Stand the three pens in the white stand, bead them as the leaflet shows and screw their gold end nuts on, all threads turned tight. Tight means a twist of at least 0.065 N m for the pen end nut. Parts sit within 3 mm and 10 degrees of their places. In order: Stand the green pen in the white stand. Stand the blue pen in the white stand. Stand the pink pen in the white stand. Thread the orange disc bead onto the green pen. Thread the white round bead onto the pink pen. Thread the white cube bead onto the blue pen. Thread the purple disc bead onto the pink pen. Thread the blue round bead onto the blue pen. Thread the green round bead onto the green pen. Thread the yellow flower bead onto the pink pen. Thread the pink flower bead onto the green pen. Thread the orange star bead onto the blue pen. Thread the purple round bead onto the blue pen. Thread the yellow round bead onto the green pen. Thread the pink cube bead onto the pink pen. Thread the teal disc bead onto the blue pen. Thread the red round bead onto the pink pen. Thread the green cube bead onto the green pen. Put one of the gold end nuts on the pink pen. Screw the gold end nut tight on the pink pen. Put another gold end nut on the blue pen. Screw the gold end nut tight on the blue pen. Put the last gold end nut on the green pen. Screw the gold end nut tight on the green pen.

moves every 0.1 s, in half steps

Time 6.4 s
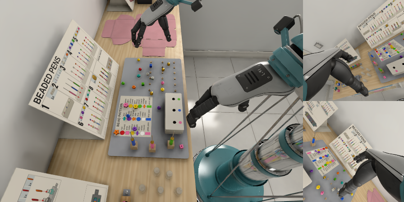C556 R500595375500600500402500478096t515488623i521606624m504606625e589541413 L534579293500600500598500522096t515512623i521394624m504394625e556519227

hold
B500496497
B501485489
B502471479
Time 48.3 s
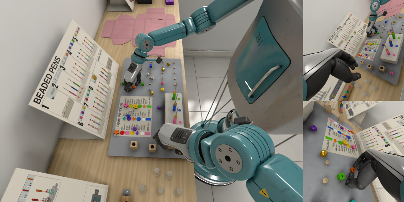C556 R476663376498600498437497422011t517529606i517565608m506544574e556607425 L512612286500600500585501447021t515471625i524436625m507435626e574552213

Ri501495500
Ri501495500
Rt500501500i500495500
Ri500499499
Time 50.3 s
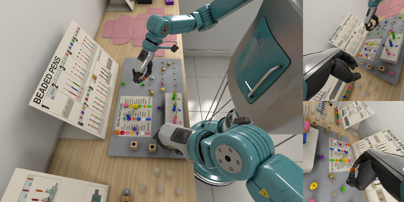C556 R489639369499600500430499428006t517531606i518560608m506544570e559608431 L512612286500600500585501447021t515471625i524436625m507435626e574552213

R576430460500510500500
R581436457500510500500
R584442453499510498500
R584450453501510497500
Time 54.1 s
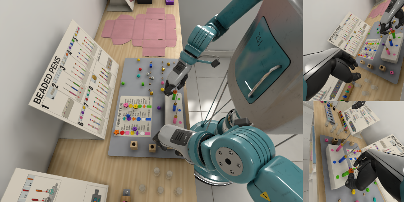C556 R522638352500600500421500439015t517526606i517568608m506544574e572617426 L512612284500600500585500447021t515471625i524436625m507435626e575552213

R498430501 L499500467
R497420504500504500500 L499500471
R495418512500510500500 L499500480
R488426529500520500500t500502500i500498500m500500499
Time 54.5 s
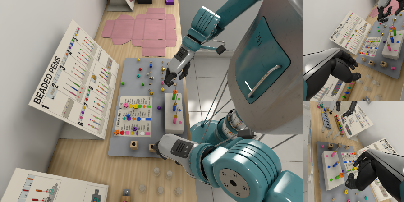C556 R521624352500600500420499440015t517526606i517568608m506544574e565614423 L512612279500600500585501447021t515471625i524436625m507435626e580552212

R475438548500528500500t500501500i500499500m500500501 L498500496
R462464566502534499500
R454490577502536499500m500500501 L500500500
R451518581500536500500
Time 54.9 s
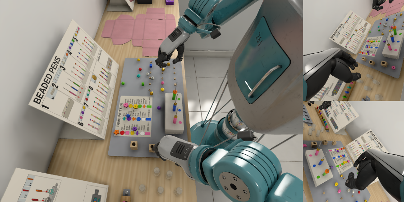C556 R514613366500600500408500461013t517527606i517567608m506543575e561612425 L511612278500600500585501447021t515471625i524436625m507435626e580552212

R452540578500536500500
R454556573502536499500
R457568566501536502500
R461576560501538502500
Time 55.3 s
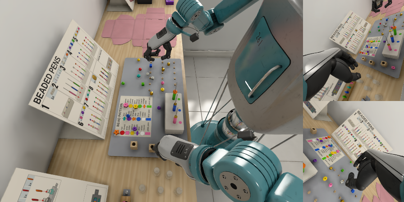C556 R504624381500600500401500487013t517527606i517567608m506543575e569613432 L512612278500600500585501447021t515471625i524436625m507435626e580552212

R464582554501538502500
R466586548501536502500
R470588542501536502500
R475584535500534500500
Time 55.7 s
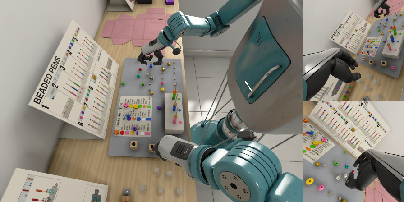C556 R497642392500600500401500514013t517527606i517567608m506543575e576617432 L512612278500600500585500447021t515471625i524436625m507435626e580552212

R480574528501530502500
R487554518501520502500
R492534511501512502500
R496518504
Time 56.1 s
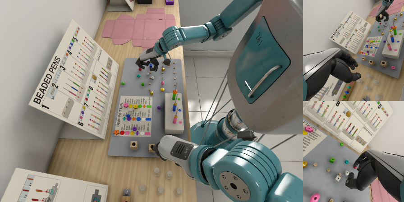C556 R493654397500600500405500530013t517527606i517567608m506543575e578619429 L512612278500600500585500447021t515471625i524436625m507435626e580552212

R498506501500502500500
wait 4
R499500498
hold
hold
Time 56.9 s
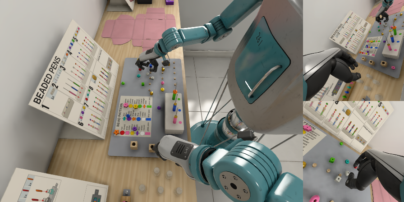C556 R493655397500600500405500531013t517527606i517567608m506543575e578619428 L512612278500600500585500447021t515471625i524436625m507435626e580552212

hold
R500508500
R502518499
R503530501
R501536502
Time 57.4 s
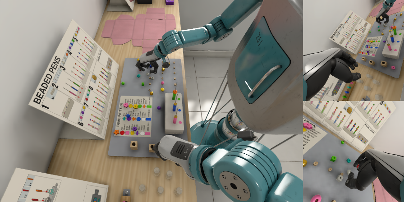C556 R493657397500600500405500531013t517527606i517567608m506543575e579619428 L512612278500600500585500447021t515471625i524436625m507435626e580552212

R501532502
R502524499
hold
R500504500
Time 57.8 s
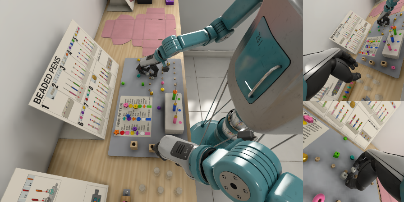C556 R494663397500600500405500531013t517527606i517567608m506543575e580620427 L512612278500600500585500447021t515471625i524436625m507435626e580552212

hold
Rt501505500i501495500
hold
Rt500504500i500495500
Rt500502500i500495500
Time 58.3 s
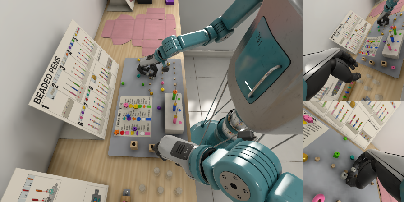C556 R493663397500600500405500531007t518531606i518563608m506543575e580620427 L512612278500600500585500447021t515471625i524436625m507435626e580552212

Ri501495500
Rt500501500i501495500
Rt500499499i500499499m500500499
Rm500500498
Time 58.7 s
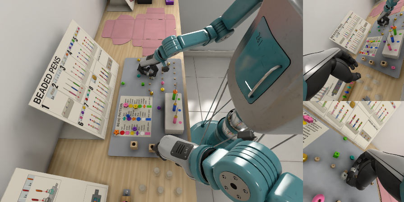C556 R493663397500600500405500531005t518531607i518559608m506543574e580620427 L512612278500600500585500447021t515471625i524436625m507435626e580552212

Rm500500497
Rt500502500i500498500m500500497
hold
hold
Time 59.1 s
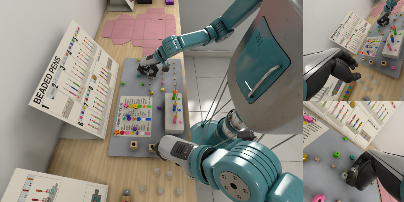C556 R493663397500600500405500531005t518532606i518559608m507544571e580620427 L512612278500600500585500447021t515471625i524436625m507435626e580552212

hold
Re496494509
Re482482531
R500500500e469472549
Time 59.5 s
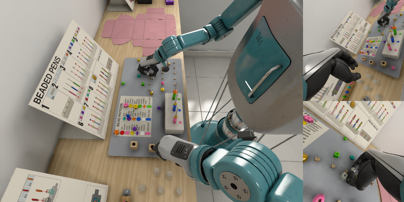C556 R493663397500600500405500531005t518532606i518559608m507544571e578618430 L512612278500600500585501447021t515471625i524436625m507435626e580552212

Re462464553
Re460460549
Re460456545
Re459454539
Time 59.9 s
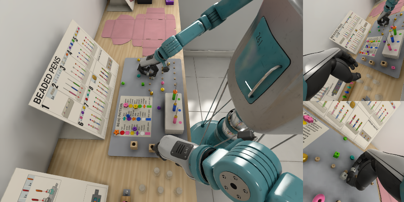C556 R493663397499600501405499531005t518532606i518559608m507544571e570610440 L512612278500600500585500447021t515471625i524436625m507435626e580552212

Re459454534
Re458454528
Re458452523
Re460450518
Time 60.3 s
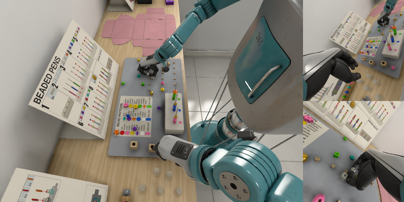C556 R493663397499600501405499531005t518532606i518559608m507544571e561600446 L512612278500600500585500447021t515471625i524436625m507435626e580552212

Re460450514
Re460450509
Re461452506
Re461450502
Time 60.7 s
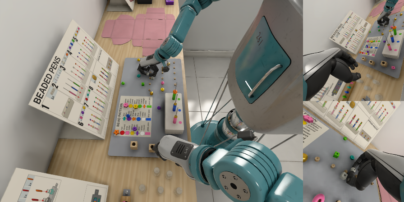C556 R493663397499600500405499531005t518532606i518559608m507544571e553590448 L512612278500600500585500447021t515471625i524436625m507435626e580552212

R500498500e463452498
R500488500e478466500
R500474496e491478504
R502452486500498500500e492478506
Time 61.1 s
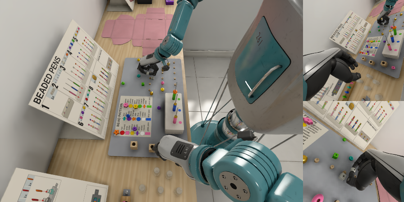C556 R494661397500600500405499531005t518532607i518559608m507544571e548582449 L512612278500600500585501447021t515471625i524436625m507435626e580552212

R504434471500494500500
R509424451500492500500
R515422432499490498500
R522428419499490498500e464480464
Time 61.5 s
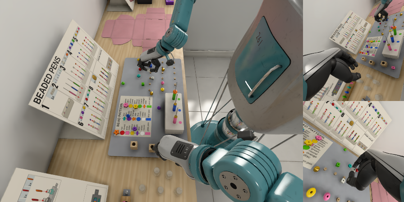C556 R495645387499600500403499526005t518532607i518559608m507544571e544578447 L512612278500600500585500447021t515471625i524436625m507435626e580552212

R523434412500490500500e461482453
R526440409502488499500e462488443
R529444407500488500500e461484437
R531452406500490500500e460480429
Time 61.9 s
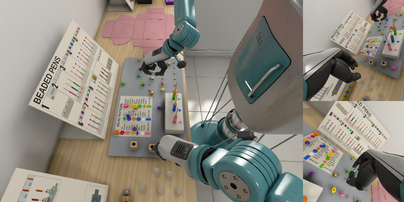C556 R501632368499600500402499518005t518532607i518559608m507544571e536574436 L512612278500600500585500447021t515471625i524436625m507435626e580552212

R533456405500490500500e464484420
R536460403500490500500e471490416
R538464402499490498500
R542468401499490498500
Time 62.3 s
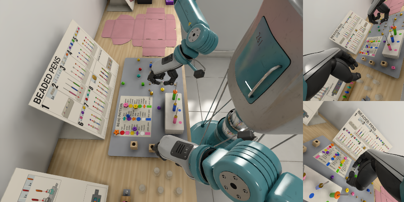C556 R509624348499600500401499511005t518532607i518559608m507544571e530572418 L512612278500600500585500447021t515471625i524436625m507435626e580552212

R544474404500490500500
R545482410500492500500e495496411
R542488423500494500500
R531492446500496500500
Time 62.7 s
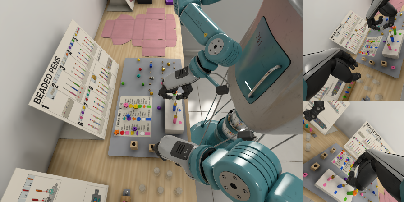C556 R518619329500600500400500505005t518532607i518559608m507544571e529571399 L512612278500600500585500447021t515471625i524436625m507435626e580552212

R520496468
R509500487
hold
R500500500
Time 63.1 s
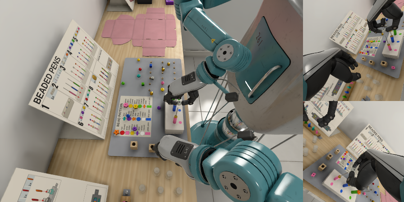C556 R521619324500600500400500504005t518532607i518559608m507544571e529572395 L512612278500600500585500447021t515471625i524436625m507435626e580552212

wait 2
R500506500
R498518501
R498524501
R500526500
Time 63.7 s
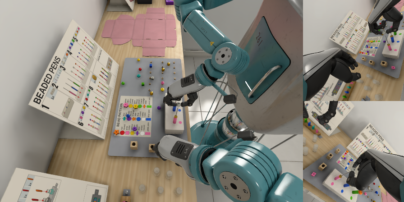C556 R521622324500600500400500504005t518532607i518559608m507544571e530573395 L512612278500600500585500447021t515471625i524436625m507435626e580552212

R500526500
R500524500
R500528500e511530504
R500538500e518546504
